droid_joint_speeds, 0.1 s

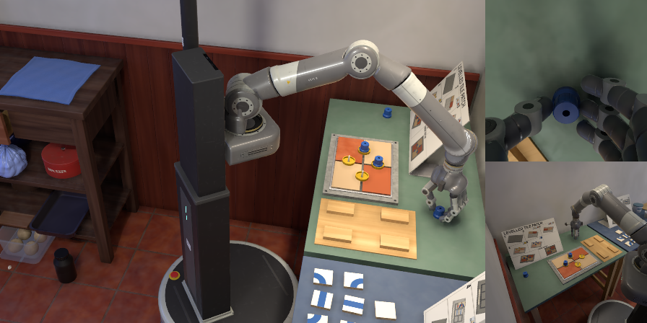R joints 28 60 -18 70 3 62 -1, 593 -425 33, 0 0 -100, 41 -91 0, 29, tips 0 -27 176, 30 25 178, 0 25 178, -30 25 178. Torso joints 824. Base. Camera -595 -1475 1390, 31 71 -63, 92 -40 1

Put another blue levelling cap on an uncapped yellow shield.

[0.00, 0.00, 0.00, 0.00, 0.00, 0.00, 0.00, 0.94, 0.000, 0.103, -0.041, 0.000, -0.059, -0.013, 0.000, -0.056, -0.016, 0.000, -0.057, -0.016, 0.000, 0.000, 0.000, 0.00]
